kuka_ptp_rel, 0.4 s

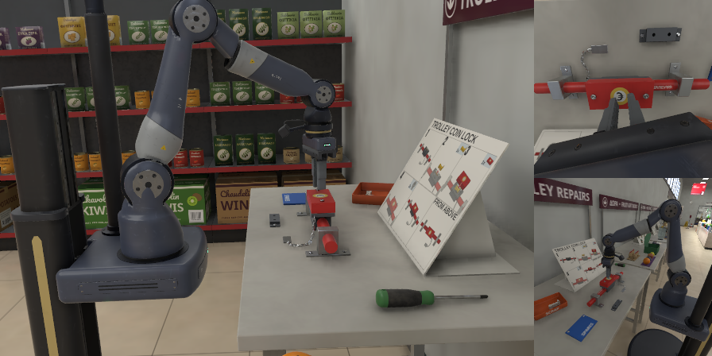R joints -15 25 90 0 64 1, 466 110 127, 0 0 -100, -25 97 0, 19. Torso joints 466. Base. Camera 317 -1100 432, 1 97 -23, 100 -2 -4

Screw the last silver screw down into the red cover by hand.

PTP_REL {A1 -1.97, A2 0.57, A3 -0.84, A4 0.08, A5 0.26, A6 -44.18}
